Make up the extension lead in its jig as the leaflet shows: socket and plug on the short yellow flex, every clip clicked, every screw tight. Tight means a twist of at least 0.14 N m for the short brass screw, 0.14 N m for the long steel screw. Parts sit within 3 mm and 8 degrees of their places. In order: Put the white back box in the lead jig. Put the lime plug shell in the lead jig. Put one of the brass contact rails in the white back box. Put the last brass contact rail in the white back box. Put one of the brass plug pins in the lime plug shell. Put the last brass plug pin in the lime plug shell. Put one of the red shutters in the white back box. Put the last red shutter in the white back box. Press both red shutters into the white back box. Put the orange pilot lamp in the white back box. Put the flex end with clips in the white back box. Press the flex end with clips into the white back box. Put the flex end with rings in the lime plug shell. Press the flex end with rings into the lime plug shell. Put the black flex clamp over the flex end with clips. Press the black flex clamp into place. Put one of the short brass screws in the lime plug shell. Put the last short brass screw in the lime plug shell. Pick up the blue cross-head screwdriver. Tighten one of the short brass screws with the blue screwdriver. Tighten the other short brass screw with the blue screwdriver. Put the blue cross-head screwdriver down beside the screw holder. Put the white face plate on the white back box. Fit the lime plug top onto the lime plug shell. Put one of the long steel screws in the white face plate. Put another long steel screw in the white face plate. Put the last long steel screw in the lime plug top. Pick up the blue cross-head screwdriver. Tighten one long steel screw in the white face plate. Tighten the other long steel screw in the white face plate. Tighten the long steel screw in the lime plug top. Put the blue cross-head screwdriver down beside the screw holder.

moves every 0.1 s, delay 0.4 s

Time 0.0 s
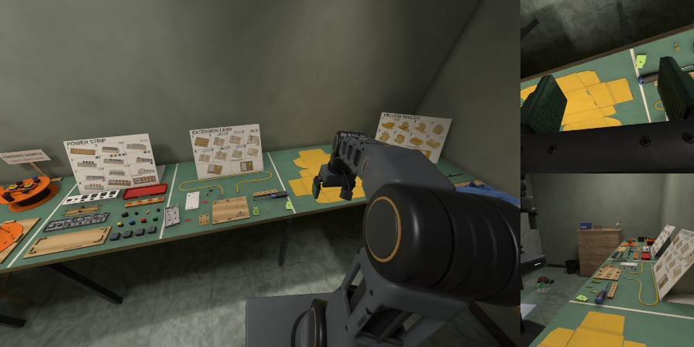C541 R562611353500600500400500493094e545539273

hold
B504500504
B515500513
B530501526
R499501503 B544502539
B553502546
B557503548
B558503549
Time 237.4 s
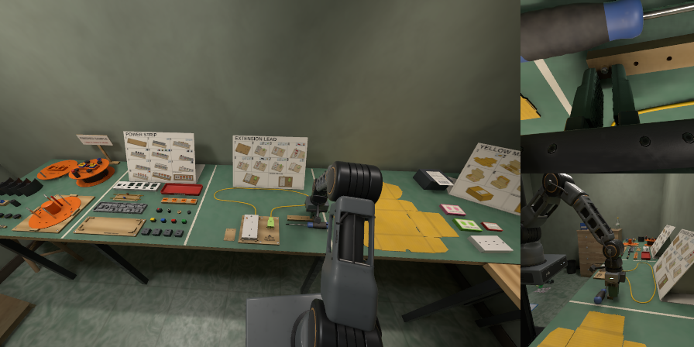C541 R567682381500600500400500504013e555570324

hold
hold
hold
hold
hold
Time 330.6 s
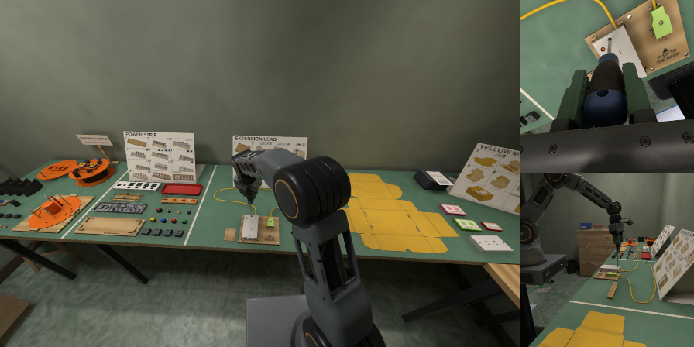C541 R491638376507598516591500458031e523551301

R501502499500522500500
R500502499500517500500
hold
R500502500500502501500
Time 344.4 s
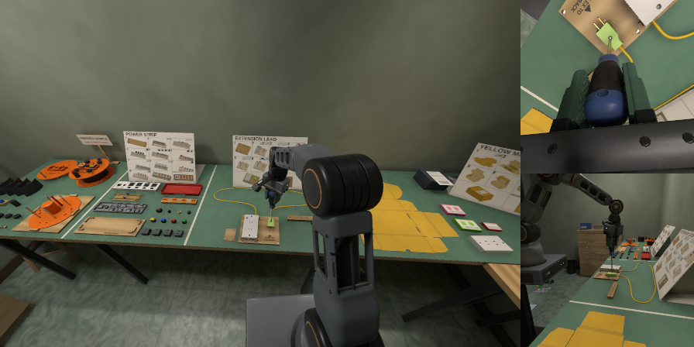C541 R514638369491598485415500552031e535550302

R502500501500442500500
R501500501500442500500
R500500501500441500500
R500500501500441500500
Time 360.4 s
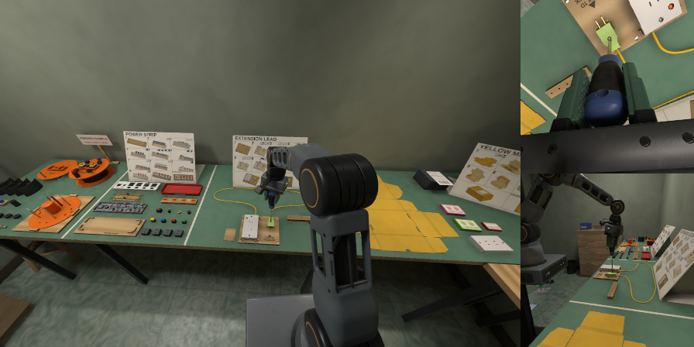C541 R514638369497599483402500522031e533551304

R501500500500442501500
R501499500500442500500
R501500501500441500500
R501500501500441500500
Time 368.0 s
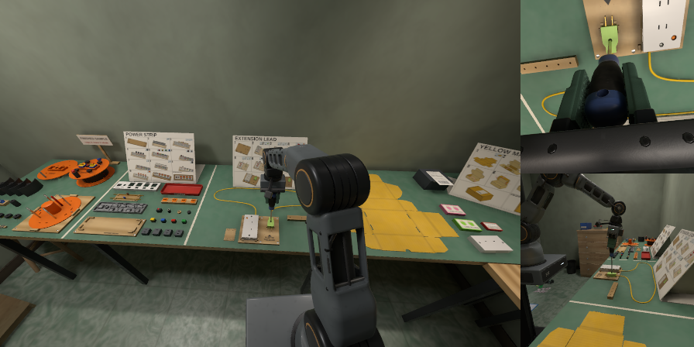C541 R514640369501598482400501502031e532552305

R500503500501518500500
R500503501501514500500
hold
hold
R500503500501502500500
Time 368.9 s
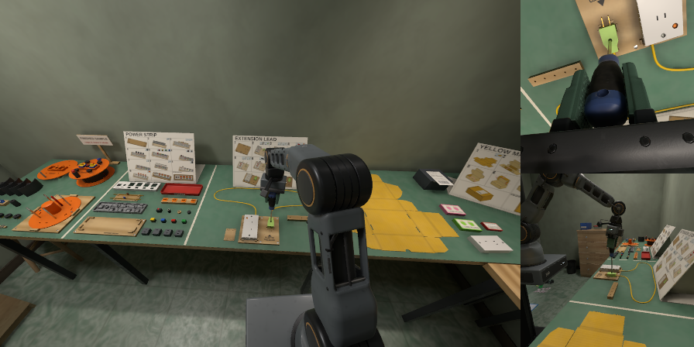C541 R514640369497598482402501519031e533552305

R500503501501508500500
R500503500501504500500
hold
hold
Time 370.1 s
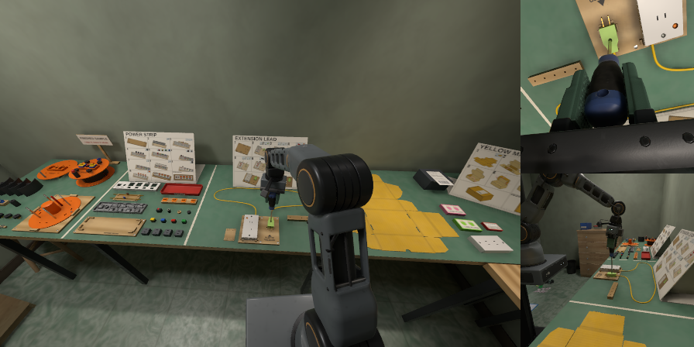C541 R514639369497598483402501518031e533551304

hold
R503496497501493500500
R507493495503484500500
R514496491507471501500
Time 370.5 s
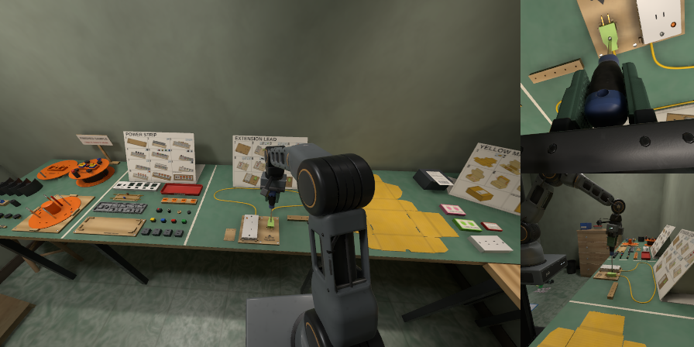C541 R514638369497598483402500518031e533551304

R521500488509460502500
R529502488510454503500
R534503491510453504500
R536505495509453506500
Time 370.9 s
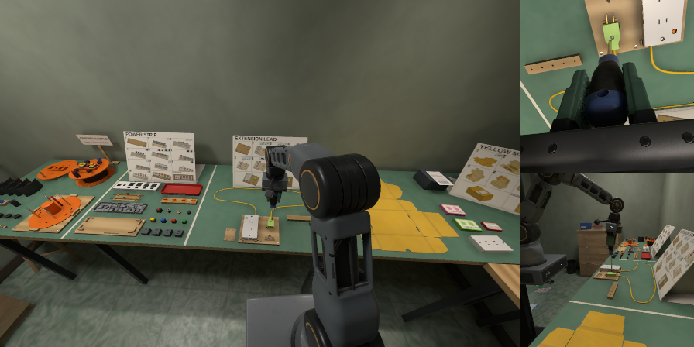C541 R517636367500599488400500494031e534548299

R536505500507453507500
R536505506506454508500
R534506511505455509500
R529512512503463508500
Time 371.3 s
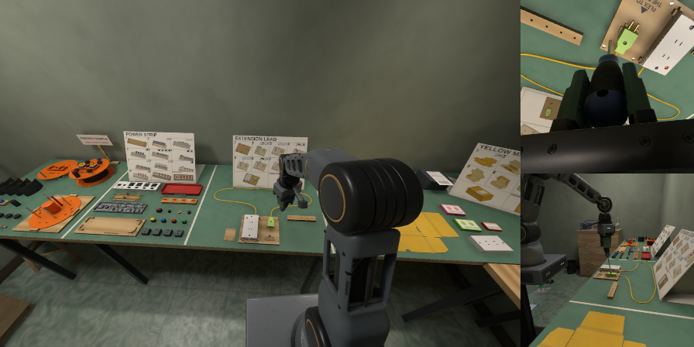C541 R529637364498600501422499438031e538544292

R521519510502473506500
R512522507501484503500
R505520503
R501512500
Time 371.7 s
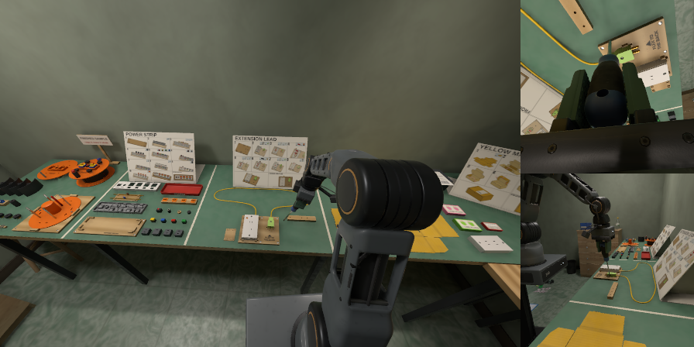C541 R544640367484599503476499403031e545544293

R499504499
hold
R499501500
R500501500500499500508
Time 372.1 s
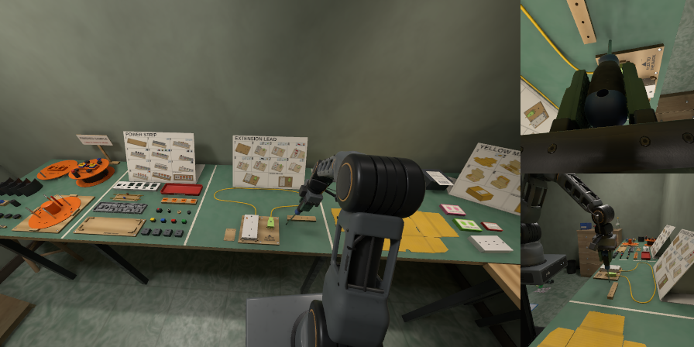C541 R549649369479598500496500400031e549549301

R506504500500499499500
R515508499500500497500
R521512499500501495508
R521513499499500495500
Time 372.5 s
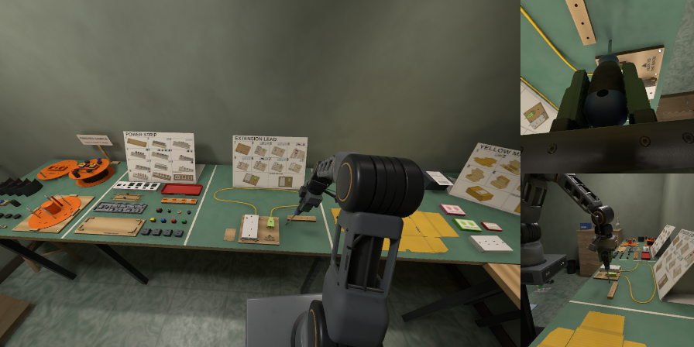C541 R548649369479598501496500400031e549549301

R520513499499500495500
R519514499500500495500
R519516499500500495500
R518517499500500495500
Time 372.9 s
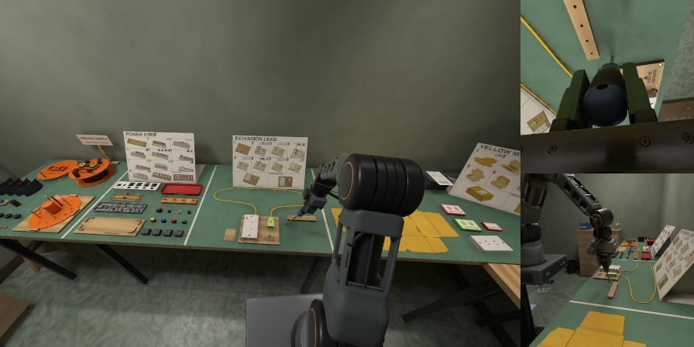C541 R556653369484599500496500400032e551551304

R516517499500500495500
R515518499500500495500
R514519499500500495500
R513520500500500495500
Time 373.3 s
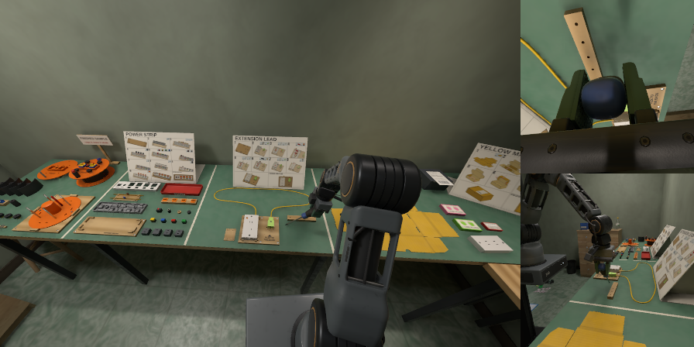C541 R564660368491600500496500400032e554553307

R511520500500500496500
R510521499
R509521499500500499500
R508522500500500499500
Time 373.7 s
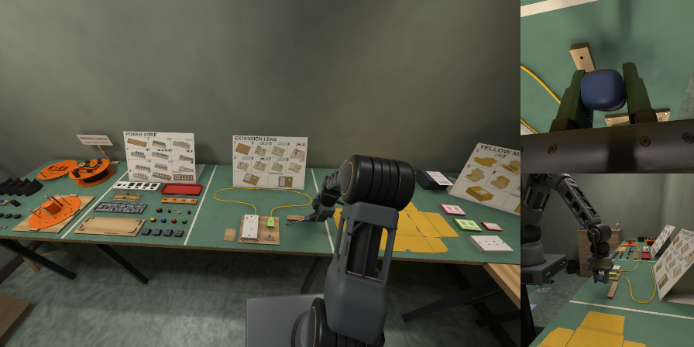C541 R570668368498600500496500400032e556557311

R506522500
R505522500
R503516500
R501508500
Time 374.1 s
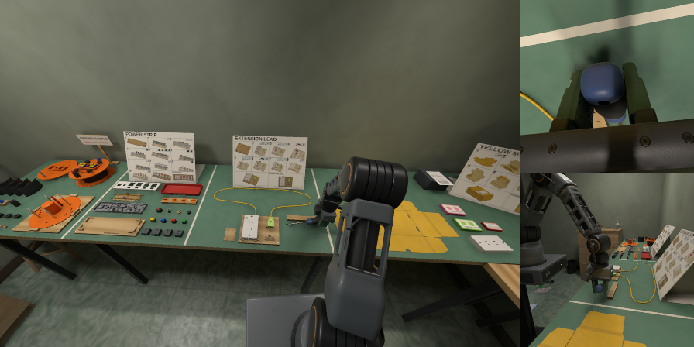C541 R574678368500600500496500400032e559562316

R500502500
hold
hold
R500500500500500499514
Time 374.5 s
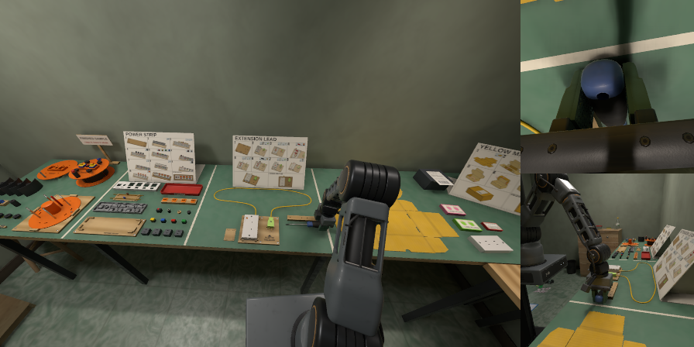C541 R575685368500600500496500400032e560566319

hold
hold
hold
hold
hold
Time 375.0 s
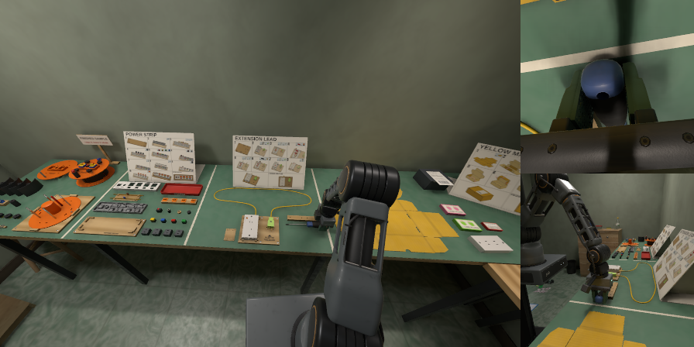C541 R575685368500600500496500400032e561566320

R500497500
R500488500
R500479500
R500476500
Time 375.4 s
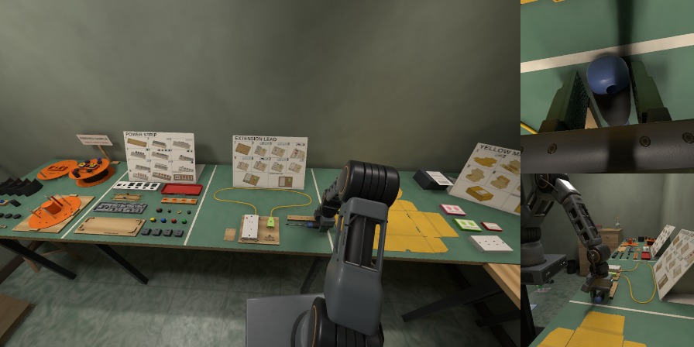C541 R575685368500600500496500400046e560566320

R500479499
R500488500
hold
hold
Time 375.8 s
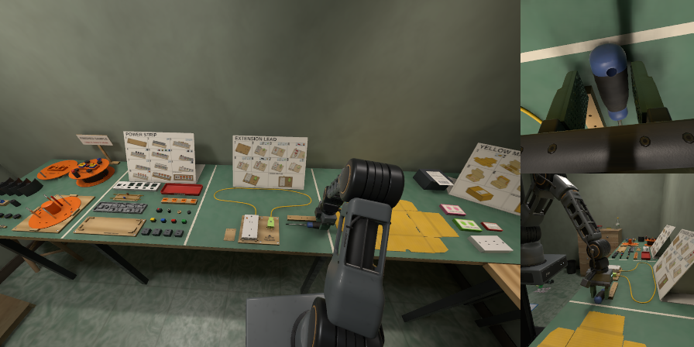C541 R575677368500600500496500400046e559562316

hold
R494483500500500500540
R488465500500500500540
R482449500500500500540
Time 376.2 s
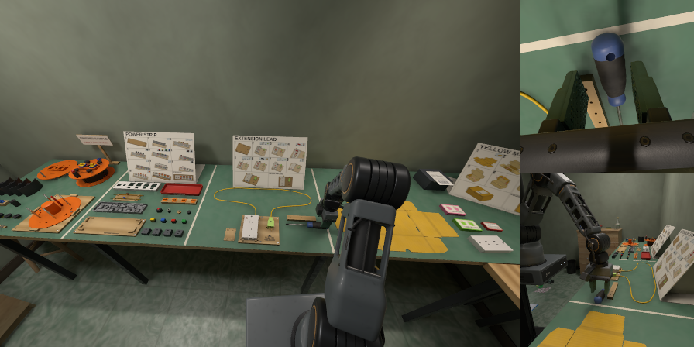C541 R575674368500600500496500400046e559560314

R479442501500500501540
R480446501499500501533
R484458500499500500500
R492477501
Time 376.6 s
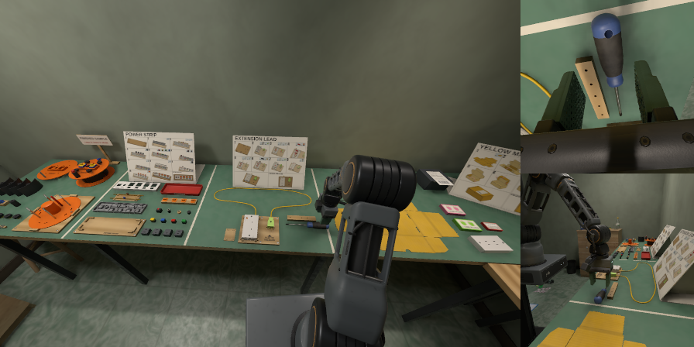C541 R572664368500600500496500400057e556556310

hold
R500500501
hold
hold
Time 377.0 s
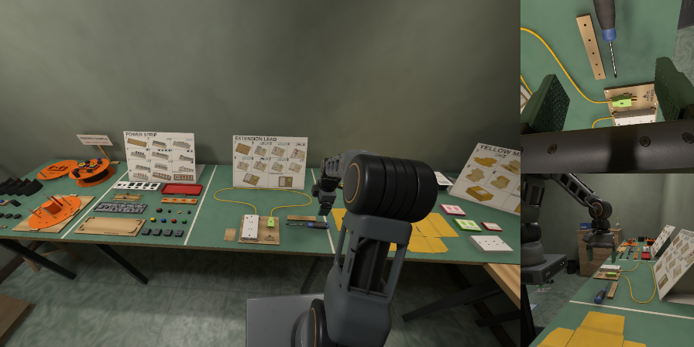C541 R564643368500600500496500400094e550547298

hold
hold
hold
hold
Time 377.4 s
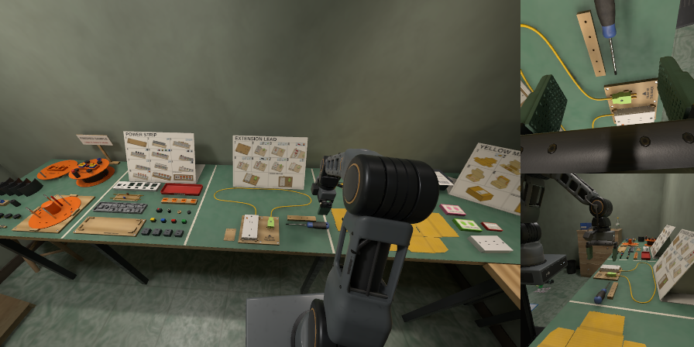C541 R564643368500600500496500400094e550547298

hold
hold
hold
hold
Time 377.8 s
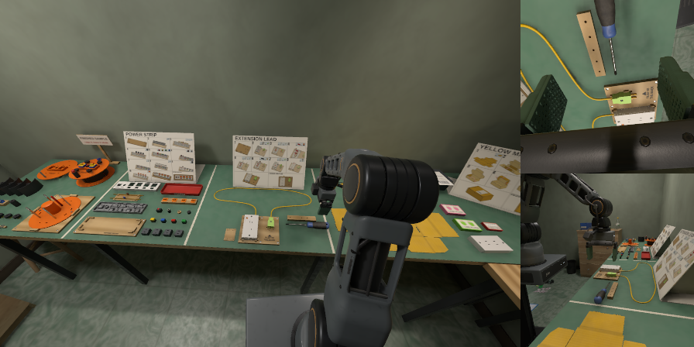C541 R564643368500600500496500400094e550547298

hold
hold
hold
hold
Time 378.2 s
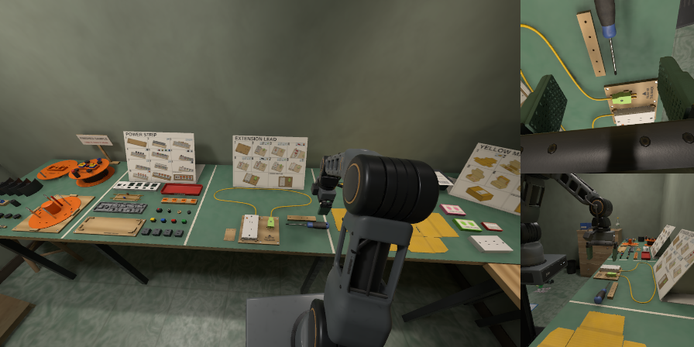C541 R564643368500600500496500400094e550547298

done
